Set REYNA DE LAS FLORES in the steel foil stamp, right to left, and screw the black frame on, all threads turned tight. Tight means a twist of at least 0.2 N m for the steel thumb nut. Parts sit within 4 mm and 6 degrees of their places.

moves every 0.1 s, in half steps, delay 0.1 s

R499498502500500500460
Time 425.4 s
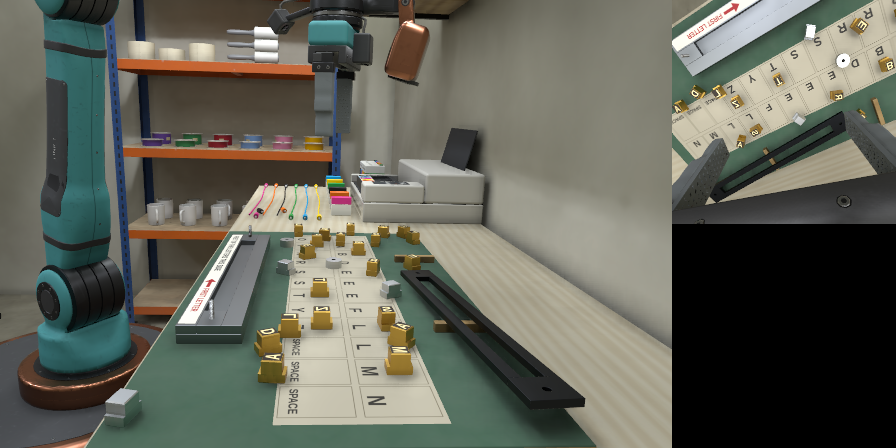C513 R500507415500600500520500598110

R494492517499496502460
R485484543499492506460
R474470580499482513460
R460460614499472521468
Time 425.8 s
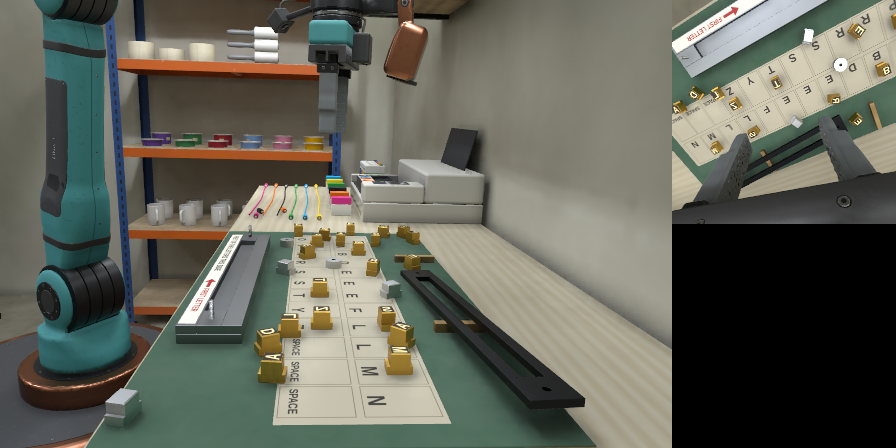C513 R500506418498600500518501598054

R455454632500466526500
R453454636502464527500
R458458620502470523500
R467466595503478518500
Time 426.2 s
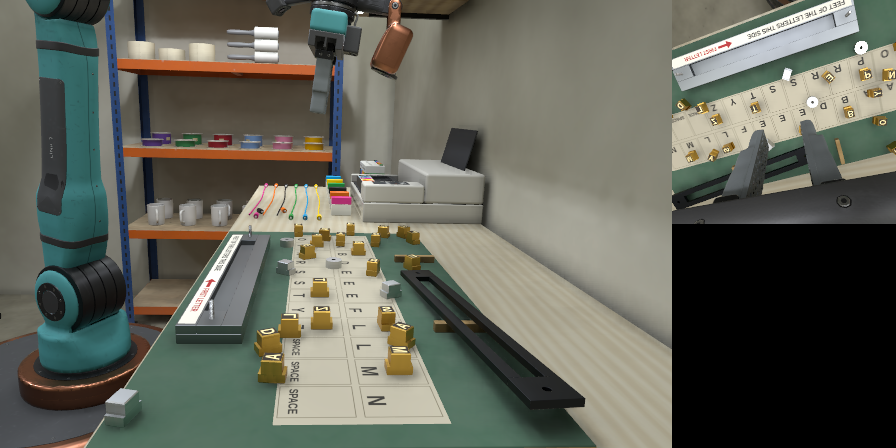C513 R493499440484599498498502600032

R477476563503486511500
hold
R493494515
hold
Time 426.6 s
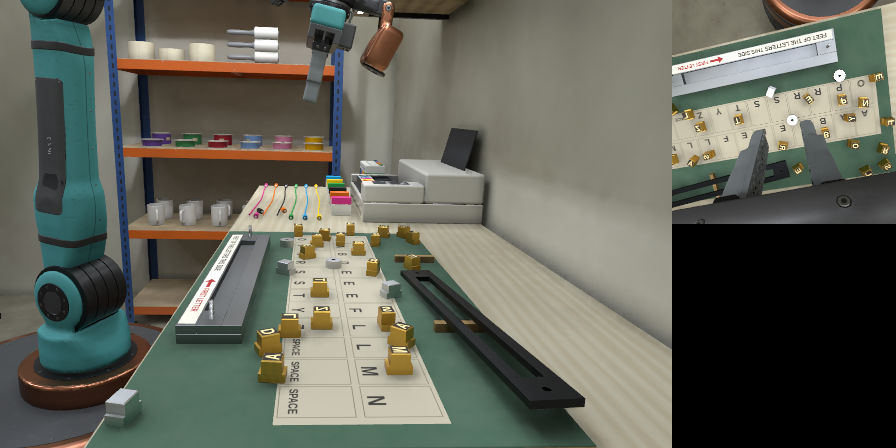C513 R490496447480598498492501600032

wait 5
R497496501
hold
hold
hold
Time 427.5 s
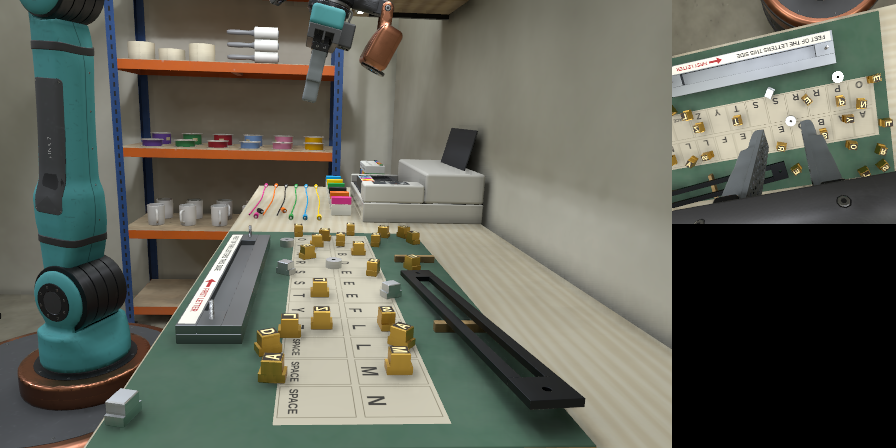C513 R490496448479598498492500600032

R499502502
R508524498499504497500
R523552493499508497500
R542590486498516492500
R558618482497522489500
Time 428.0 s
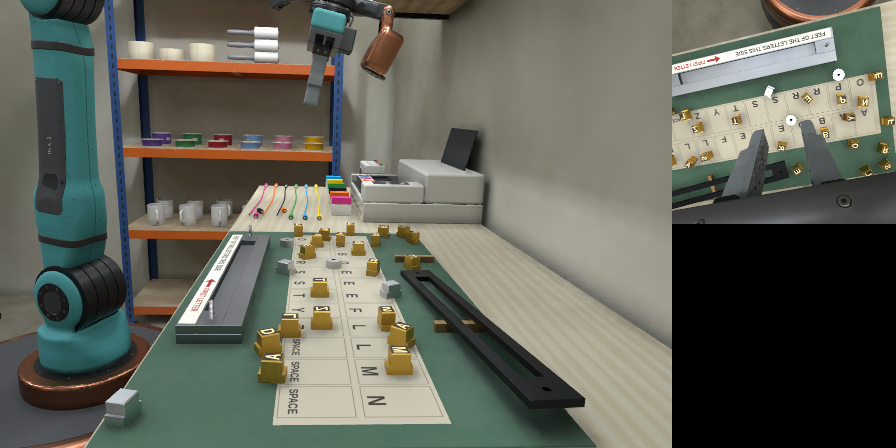C513 R492501447480598498495501600032

R565638479496528483500
R569644479497532482500
R569646479498534480500
R569646479498534480500
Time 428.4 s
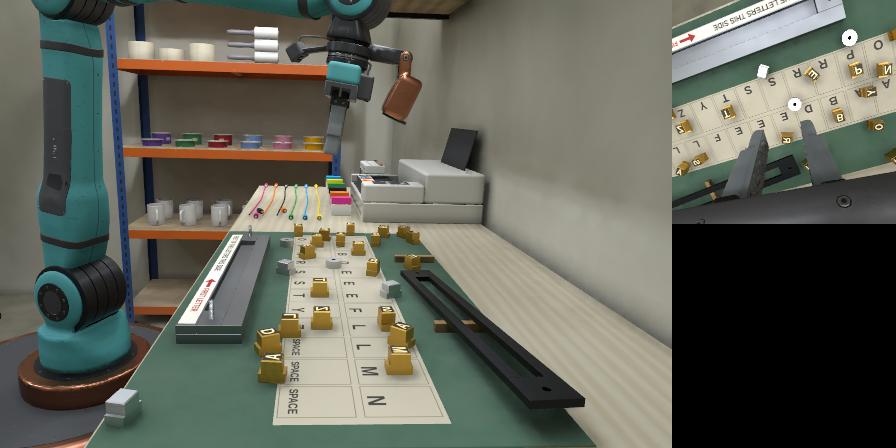C513 R501519444486599499507502600032

R567640480498530480500
R561630481499526483500
R550606484500520486500
R535580489
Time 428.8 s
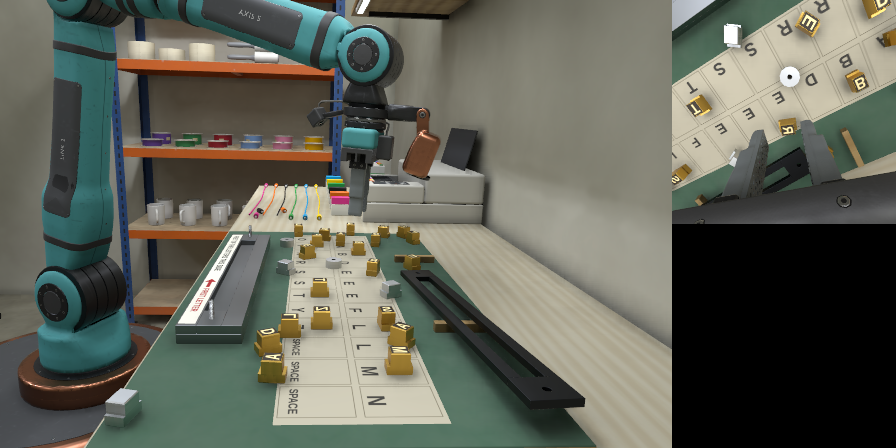C513 R513544440497600500526501597032

R520548494
hold
hold
hold
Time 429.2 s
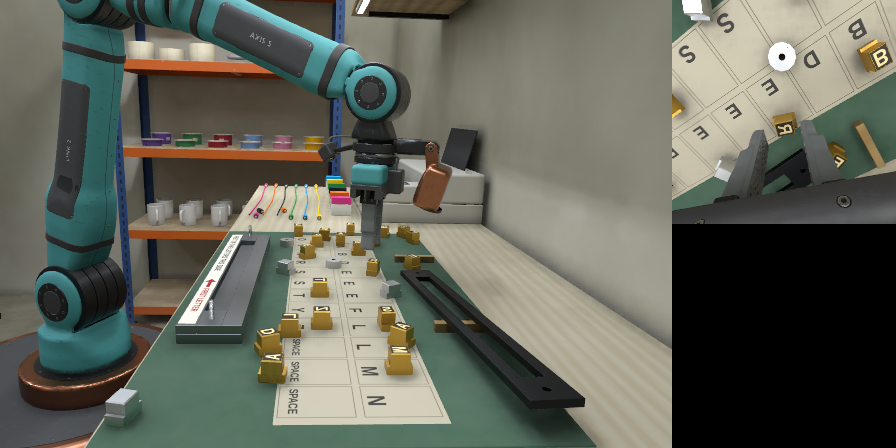C513 R516552439499600500529500596032

hold
R500514500
R500532500
R500544500
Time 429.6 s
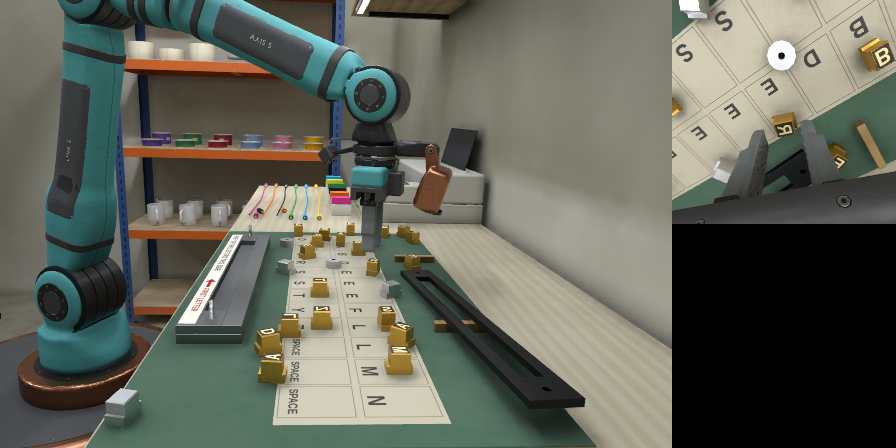C513 R516553439500600500529500596032

R500542500
R500528500
R499514502
hold
